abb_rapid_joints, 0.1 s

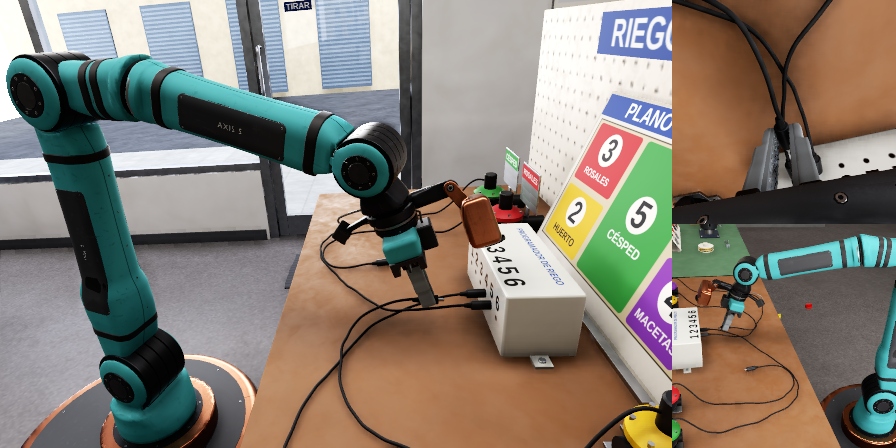R joints 22 -3 109 6 55 -18, 648 -220 58, 33 -5 -94, 12 99 0, 12. Camera 531 -771 425, -1 92 -40, 100 -2 -8
MoveAbsJ [22.2,-3.2,108.9,5.8,55.2,-17.8], vmax, fine, tool0;
g_MoveTo 12.3;

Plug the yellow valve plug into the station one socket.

MoveAbsJ [16.6,-2.0,107.6,4.7,54.5,-12.8], vmax, fine, tool0;
g_MoveTo 0.0;
